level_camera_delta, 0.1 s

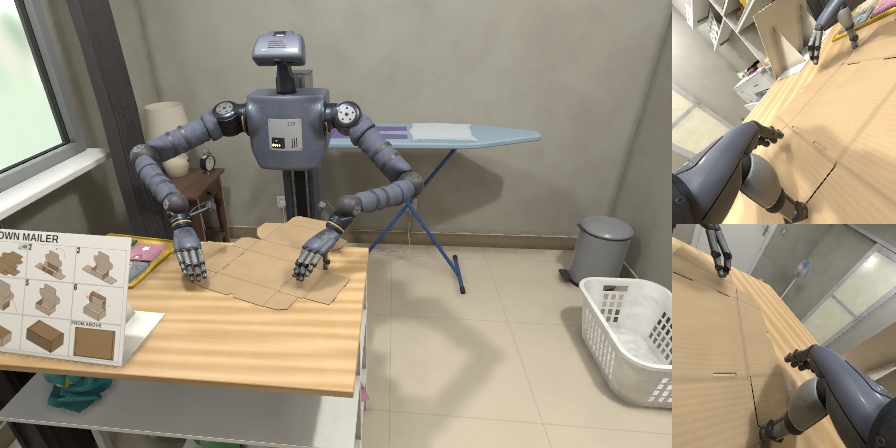R -441 719 1081, 10 97 -22, 44 -24 -86, 96, tips 16 -7 124, 21 106 124, 4 106 125, -13 107 122, -28 105 102. L -97 720 1066, -17 97 -15, 71 23 66, 96, tips 15 9 122, 21 -106 124, 4 -106 125, -13 -107 122, -28 -104 102. Base. Camera 745, -2 47 88, 100 3 0

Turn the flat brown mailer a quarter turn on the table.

R508505529500493499500t504499500i500499500m500500500r500500500l499500500 L498502463499491501500t498498500 B500500500
